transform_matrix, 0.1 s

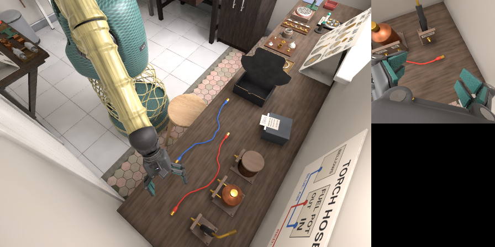R 675 -682 157, 42 -29 -86, -77 -61 -17, 112. Base. Camera 805 -814 889, -20 47 -86, 93 37 -2
matrix: 0.477 -0.772 0.421 0.675 -0.736 -0.613 -0.289 -0.682 0.481 -0.172 -0.860 0.157; gripper: 0.112
base: 0.000 0.000 0.000

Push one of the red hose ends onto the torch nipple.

matrix: 0.342 -0.851 0.398 0.677 -0.854 -0.458 -0.246 -0.689 0.392 -0.256 -0.884 0.148
